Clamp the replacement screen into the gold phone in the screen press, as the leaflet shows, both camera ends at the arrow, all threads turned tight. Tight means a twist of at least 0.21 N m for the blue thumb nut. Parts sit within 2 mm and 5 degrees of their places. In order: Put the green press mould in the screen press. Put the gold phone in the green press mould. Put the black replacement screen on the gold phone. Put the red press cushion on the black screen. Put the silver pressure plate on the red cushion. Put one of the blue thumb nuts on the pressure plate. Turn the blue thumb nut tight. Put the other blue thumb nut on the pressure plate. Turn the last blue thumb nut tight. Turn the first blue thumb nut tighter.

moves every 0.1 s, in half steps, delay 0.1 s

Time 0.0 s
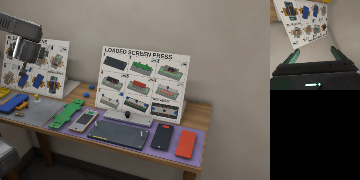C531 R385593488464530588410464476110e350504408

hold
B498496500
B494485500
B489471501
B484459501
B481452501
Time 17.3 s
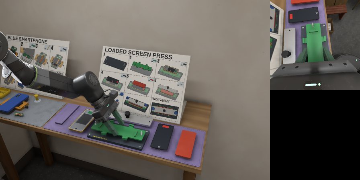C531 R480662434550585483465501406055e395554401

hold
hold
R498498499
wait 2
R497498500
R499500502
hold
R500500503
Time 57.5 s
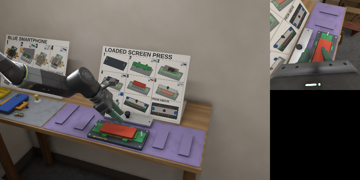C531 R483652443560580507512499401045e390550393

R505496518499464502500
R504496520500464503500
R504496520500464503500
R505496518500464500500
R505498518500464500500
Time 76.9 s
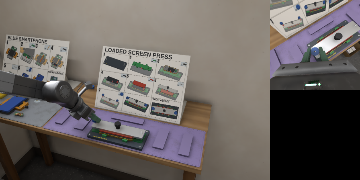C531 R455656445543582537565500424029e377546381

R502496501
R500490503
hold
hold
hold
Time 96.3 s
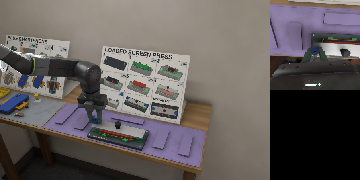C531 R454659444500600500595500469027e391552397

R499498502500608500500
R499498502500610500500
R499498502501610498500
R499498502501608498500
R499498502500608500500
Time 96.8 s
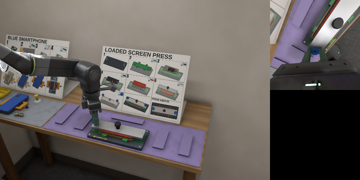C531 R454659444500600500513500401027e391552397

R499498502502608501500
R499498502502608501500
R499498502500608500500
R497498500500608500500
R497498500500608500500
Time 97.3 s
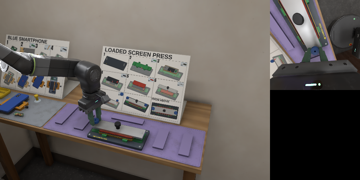C531 R454659444500600500423500437027e391552397

R497498500500608500500
R497498500500608500500
R497498500500608500500
R497498500500602500511
R497498500501566498500
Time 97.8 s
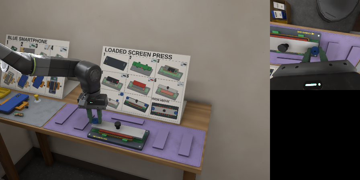C531 R454659444500600500405500530027e391552397

R497498500501520498500
R497498500500464500500
R497498500500418500500
R498498499500396500500
R498498499500394500500
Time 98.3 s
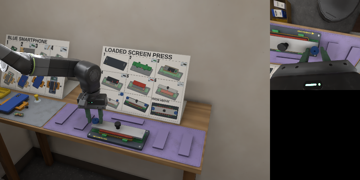C531 R454659444500600500401500490038e391551397

R500498500500394500500
R498498499500392500500
R498500499500394500500
R498500499500394500500
R498498499500394500500
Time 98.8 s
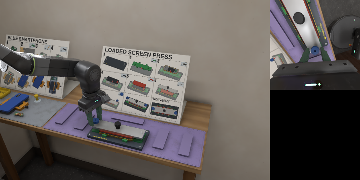C531 R454659444500600500456500410038e391552397

R498498499500394500500
R500498500500394500500
R500500500500392500500
R498500499500392500500
R498498499500394500500
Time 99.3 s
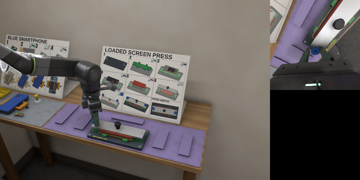C531 R454659444500600500554500416038e391552397

R498498499500394500500
R498498499501394498500
R498500499501394498500
R498500499500394500500
R498500499500394500500
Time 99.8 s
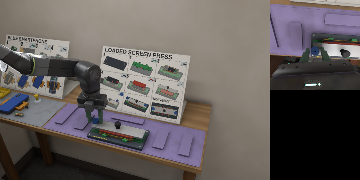C531 R454659444500600500600500501038e391552397

R498498499500394500500
R498498499500392500500
R500498500501392498500
R500498500501394498500
R498498499498394499500
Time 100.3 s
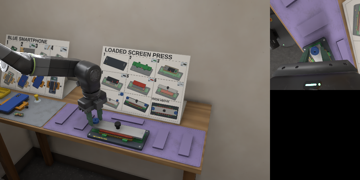C531 R454659444500600501552500585038e391551396

R498500499498394499500
R498500499500394500500
R498498499500394500500
R498498499500400500462
R498498499500434500500
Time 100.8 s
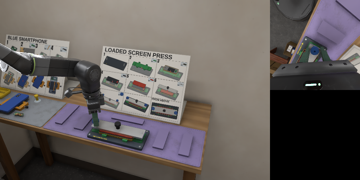C531 R454659444500600500457500590038e391552397

R498500499502474501500
R500500500502494501500
hold
hold
R497498500501500498500
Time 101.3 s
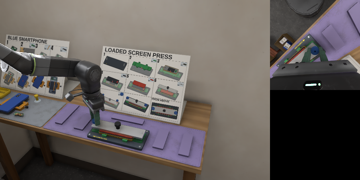C531 R454659444499600500446500584028e391552397

hold
hold
R497498500500546500500
R497498500500590500500
R497498500500606500500
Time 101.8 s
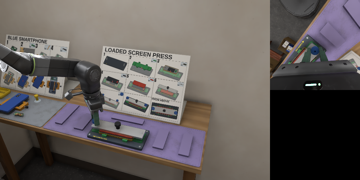C531 R454659444500600500476500597028e391551396

R497498500500608500500
R497498500500610500500
R499498502500610500500
R499498502500608500500
R499498502500606500500
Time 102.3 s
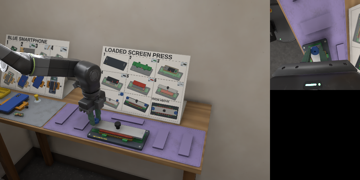C531 R454659444500600500570500571027e391551397

R497498500500606500500
R497498500500608500500
R497498500502608501500
R497498500502606501500
R497498500500606500500
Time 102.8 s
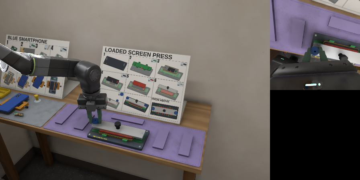C531 R454659444500600500598500478027e391552397

R497498500500608500500
R497498500500608500500
R497498500500606500500
R497498500500606500500
R497498500500606500500
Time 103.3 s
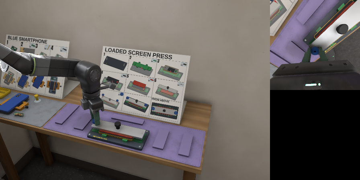C531 R454659444500600500533500405027e391552397

R497498500500606500500
R497498500500608500500
R497498500500608500500
R497498500500606500500
R496498502500606500500
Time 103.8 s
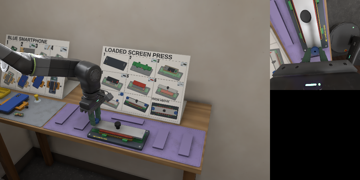C531 R454659444500600500437500422027e391552397

R496496502500608500500
R496496502500608500500
R499496502500606500500
R499496502500606500500
R499496502500600500511
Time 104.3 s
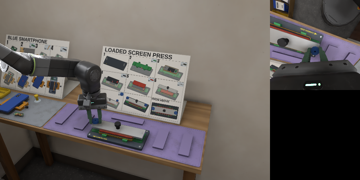C531 R454659444500600500401500513027e391552397

R499496502500564500500
R499496502500520500500
R497498500500464500500
R498500499500416500500
R498498499500396500500
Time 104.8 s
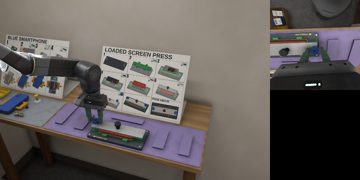C531 R454659444500600500401500510038e391552397

R498498499500392500500
R498498499500394500500
R498500499500394500500
R498500499500394500500
R498500499500394500500
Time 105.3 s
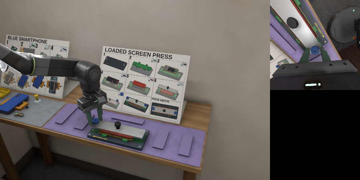C531 R454659444500600500439500421038e391551397

R500498500500392500500
R500498500500392500500
R498498499500394500500
R498500499500394500500
R498500499500394500500
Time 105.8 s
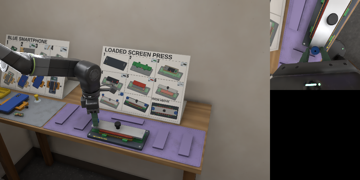C531 R454659444500600500535500406038e391551397

R498498499500394500500
R498498499500394500500
R498498499500394500500
R498500499500394500500
R500500500500394500500
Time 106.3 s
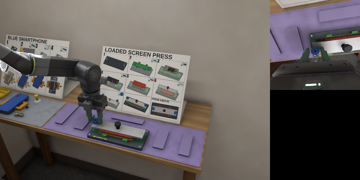C531 R454659444500600500598500480038e391552397

R500498500500392500500
R498498499501392498500
R498498499501394498500
R498498499500394500500
R498500499500394500500
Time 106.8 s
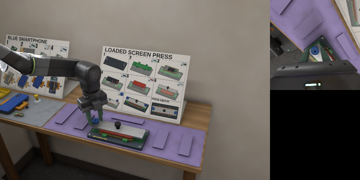C531 R454659444500600500568500573038e391552397

R498500499500394500500
R498498499500394500500
R500498500501394498500
R498498499501394498500
R498498499500400500462
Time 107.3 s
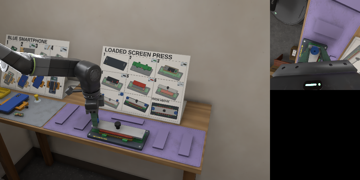C531 R454659444500600500474500597038e391551396

R498500499500434500500
R498500499500472500500
hold
hold
hold
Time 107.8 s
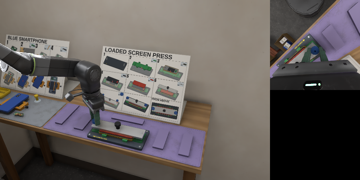C531 R454659444500600500446500584028e391552397

hold
R497498500500544500500
R497498500500586500500
R497498500500600500500
R497498500500602500500
R497498500500604500500
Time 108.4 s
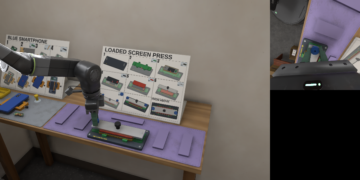C531 R454659444500600500512500599028e391552397

R497498500500604500500
R497498500500604500500
R497498500500604500500
R497498500500602500500
R497498500500602500500
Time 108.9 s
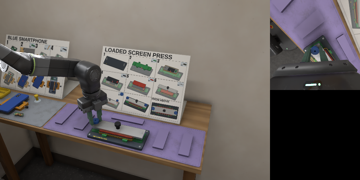C531 R454659444500600500584500554028e391551396

R497498500500604500500
R497498500500604500500
R497498500500602500500
R497498500500602500500
R497498500500604500500
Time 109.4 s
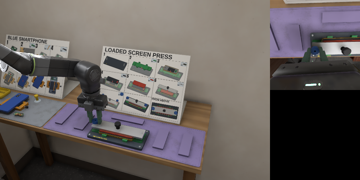C531 R454659444500600500589500454028e391551397

R497498500500604500500
R497498500500602500500
R497498500500602500500
R497498500500602500500
R497498500500604500500
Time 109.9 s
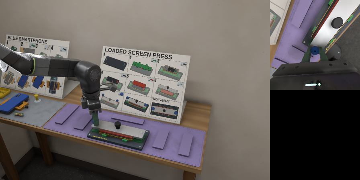C531 R454659444500600500512500401028e391552397

R497498500500604500500
R497498500500602500500
R497498500500602500500
R497498500500602500500
R497498500500602500500
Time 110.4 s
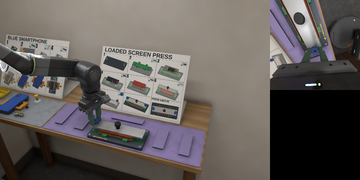C531 R454659444500600500425500433028e391552397

R497498500500596500510
R497498500500564500500
R497498500500520500500
R497498500500462500500
R500498500500416500500
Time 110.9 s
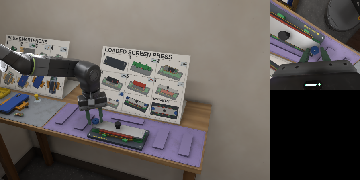C531 R454659444500600500408500462038e391551397

R500498500500396500500
R498498499500392500500
R498500499500392500500
R498500499500392500500
R498498499500390500500
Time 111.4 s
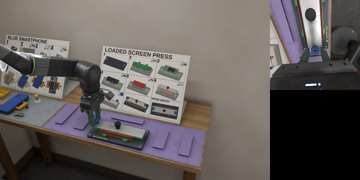C531 R454659444500600500483500401038e391552397

R498498499500398500506
R498498499500434500500
R498500499500472500500
hold
hold
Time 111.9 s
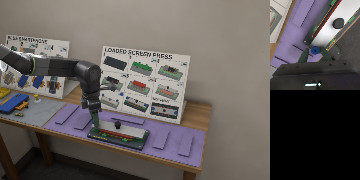C531 R454659444500600500534500406044e391551397

hold
hold
R500498500
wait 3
R493472505
R483446514
R460452537
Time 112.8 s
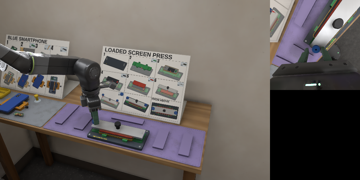C531 R452653446500600500534500406044e389550395

R439474561
R432492578501496498500
R438504586505490494500
R454510592511484491500
R472510595515476486500
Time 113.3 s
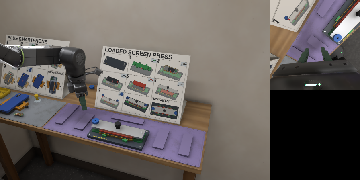C531 R436651467504600504541502409044e383551400

R489510591516472485500
R496508587517472483500
R501508584519472482500
R503508582519470482500
R503508582517470483500
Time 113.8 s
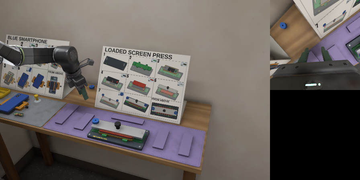C531 R435654491516596522564506424044e382554409

R500506582517470483500
R501506581519472482500
R503506582519472482500
R501506581517472480500
R499506577516472482500
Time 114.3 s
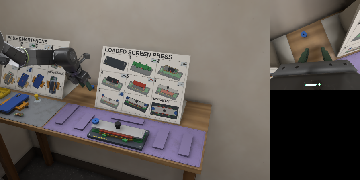C531 R434656514523588541583505444044e382559419

R499502568516474485500
R501502557513480488500
R503502542511484491500
R501502530507488492500
R500498516504494495500
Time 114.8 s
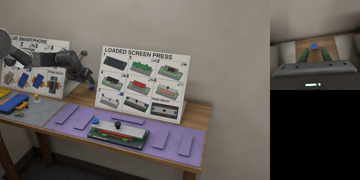C531 R434657528523581554592500460044e383563426

R500498506
R502498501503498500500
hold
R500498497
hold
hold
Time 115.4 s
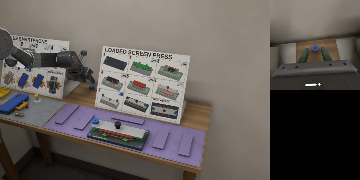C531 R434657529523580555592500462044e384563426

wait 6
R500498497
hold
hold
R505512507
R507528517
R507538519
R507536517
R505530510
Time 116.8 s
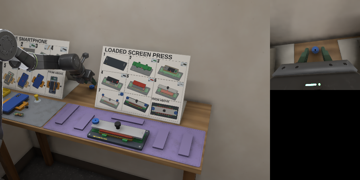C531 R435663533523580555592500462044e385567432

R502524504500500500460
R501514498500500500460
R501502498500500500460
R501498496500500500464
R500498497
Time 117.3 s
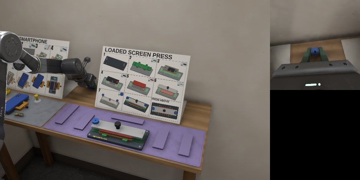C531 R436668534523580555592500462029e386569434

hold
hold
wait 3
R495474485
R489448467
R485438444
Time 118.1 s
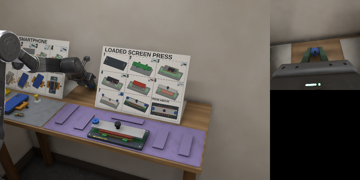C531 R435663531523580555592500462029e385565430

R481446425
R481458409
R483470400500502500500
R493478398500504500500
R506482399500506500500
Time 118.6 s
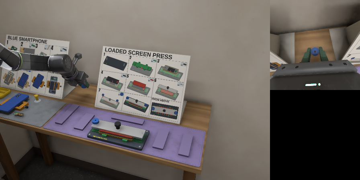C531 R431652507524580555592500461029e379553408

R530486404497512500500
R552490410498518499500
R568494416500522500500
R576494423500524500500
R577494424500524500500
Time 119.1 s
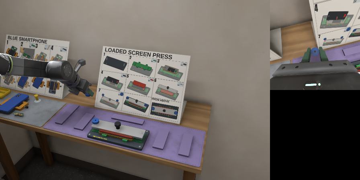C531 R446650483532580551584500446029e380549395

R577494424500524500500
R578494422498524499500
R578496422498524499500
R577496424500524500500
R577494424500524500500
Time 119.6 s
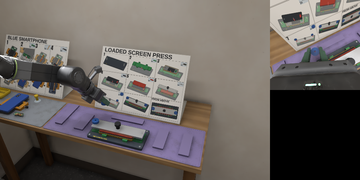C531 R467649462542580543570501429029e384549390

R577494424498524499500
R577494424498524499500
R578496422498524499500
R577496421500524500500
R574494424500524500500
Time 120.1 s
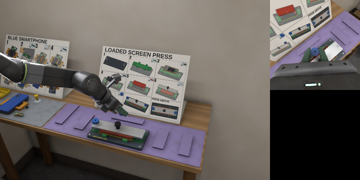C531 R488648441550580532553501415029e390549388

R569496430498522499500
R560506441498520499500
R546516453500516500500
R528526471
R511528488498504499500
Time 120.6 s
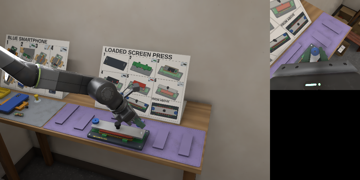C531 R503651427554581524540501408029e399552388

R501520496
R498508499
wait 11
R497498500
hold
hold
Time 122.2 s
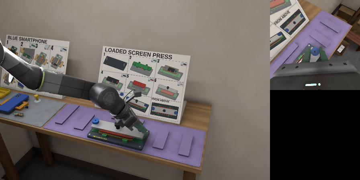C531 R503654427555580523539500408029e400552389

hold
R497500500
R496504502
R496506502
R497506500
R498506499
R500506500
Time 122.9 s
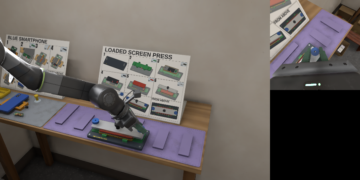C531 R503655427555580523539500408029e401553390

R499506502
R497508500
R497508500
hold
R497498500
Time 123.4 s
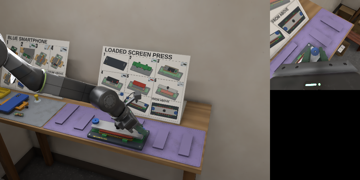C531 R504657427555580523539500408029e402553390

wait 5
R496498499500500500510
R496498499500500500509
hold
hold
hold
hold
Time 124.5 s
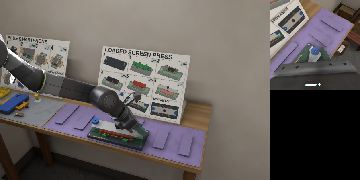C531 R503657427555580523539500408038e402553390

R500498500500500503500
R498500499495500514500
R496504499488500526500
R496504499486500531500
R496504499487500533500
